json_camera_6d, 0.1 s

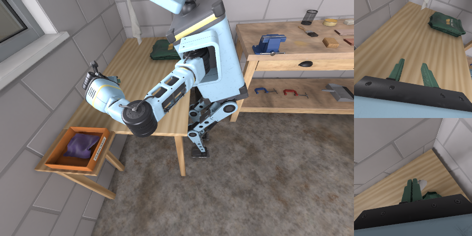R -389 -951 1095, -40 38 83, 43 -72 54, 2. L -351 -203 821, 0 -27 96, 100 -10 -2, 45. Base. Camera 1481, -8 -63 -77
{"right": {"position": [-0.389, -0.951, 1.095], "rotation": [-0.805, -0.580, -0.126, 0.434, -0.720, 0.541], "gripper": 0.002}, "left": {"position": [-0.351, -0.203, 0.821], "rotation": [-0.098, -0.959, -0.264, 0.995, -0.096, -0.021], "gripper": 0.045}, "base": [0.000, 0.000, 0.000]}

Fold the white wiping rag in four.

{"right": {"position": [-0.394, -0.926, 1.073], "rotation": [-0.826, -0.549, -0.129, 0.395, -0.727, 0.561], "gripper": 0.000}, "left": {"position": [-0.351, -0.203, 0.821], "rotation": [-0.098, -0.959, -0.264, 0.995, -0.096, -0.021], "gripper": 0.045}, "base": [0.000, 0.000, 0.000]}
